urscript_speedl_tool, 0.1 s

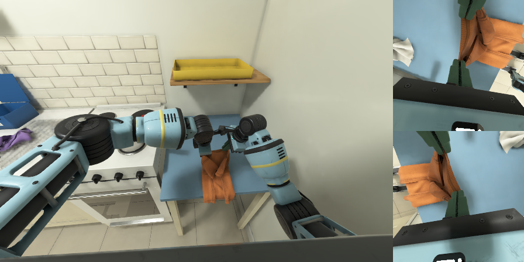R 139 476 435, -30 91 29, -9 -33 94, 2. L 43 477 419, 12 94 33, 8 32 -94, 3. Base. Head -3 40. Camera 1449, 0 64 76, 100 0 0

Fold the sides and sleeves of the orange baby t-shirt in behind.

speedl(in_tool([0.001, 0.028, -0.007, 0.00, 0.00, 0.00]), a=5) # right
rq_move(255) # right
speedl(in_tool([0.005, -0.035, -0.005, 0.00, 0.00, 0.00]), a=5) # left
rq_move(255) # left
set_base([0.000, 0.000, 0.00])
set_head([0.00, 0.00])
